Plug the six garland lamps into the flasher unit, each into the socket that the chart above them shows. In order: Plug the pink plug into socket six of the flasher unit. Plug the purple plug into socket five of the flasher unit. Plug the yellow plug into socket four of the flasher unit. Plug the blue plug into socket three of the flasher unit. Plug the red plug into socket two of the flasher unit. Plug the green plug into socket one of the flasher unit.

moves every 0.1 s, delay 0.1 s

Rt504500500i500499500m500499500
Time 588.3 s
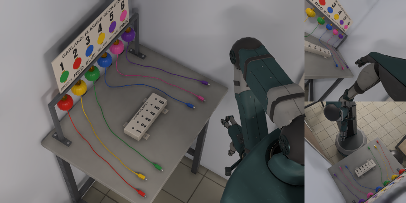C556 R573835443486588546484453586096t515488623i521606624m504606625e574739456

Rt515506501i501500500m500486501
Rt515516502i501486503m500484501
Rt512528504i502484504m499487502
Rt507528502i503484503m499485499
Rt506527499i501484501m500485498
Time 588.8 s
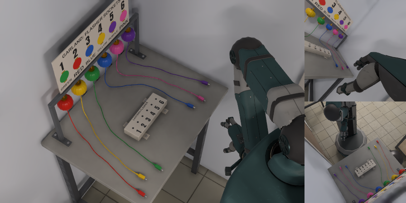C556 R573835443486588546484453587070t531507626i523592628m504591627e574739456

Rt507528497i500484501m501485498
Rt506524495i499484499m501485496
Rt505518495i499484499m501486496
Rt505510496i498484498m500486495
Rt505504497i498485496m500487494
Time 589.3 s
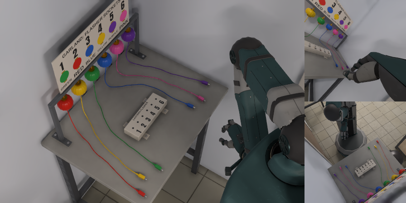C556 R573835443486588546484453587011t540542622i523568628m504567622e574739456

Rt504502499i498485496m500487494
Rt504501499i499487496m501488493
Rt504500499i499489495m501488492
R499496503499500499500t504500498m500489491
R498489508498499498500t504500499m500490491
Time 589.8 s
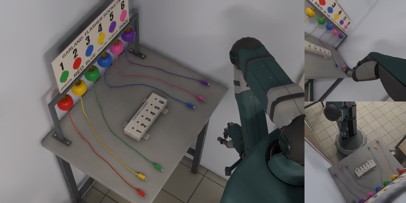C556 R573835443486588545483453587000t547545619i520546620m505546610e574738456

R495479516496498495500t504500499m499491490
R493471524493496493500t504500499m500491490
R491463533490495491500t504500499m501492490
R490456539489494490500t504500499m501493490
R489453544487494489500t503500499m501495491
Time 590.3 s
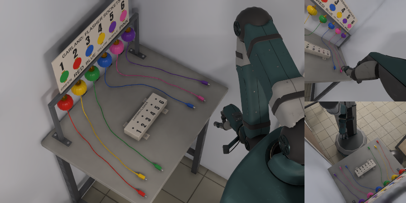C556 R570822455494594534473466590000t552545618i520545620m505534596e573712457

R488454547486493488500t503501498m500497492
R487455551485492487500t503501498m500499494
R487458553485491487500m500501495
R487462556484491488500m500501496
R488466559483491488500t501500500m500501496
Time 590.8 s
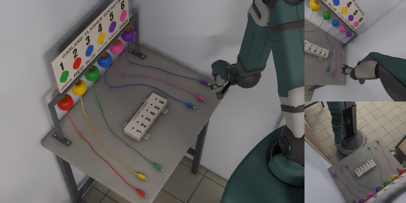C556 R564799480513599511456496590000t557546615i520545620m506531585e577663436

R488470561483490488500t501500500m500501496
R488475563482489489500m500502496
R490482558483490490500m500502496
R492488549486491493500m500502496
R494493537490493495500
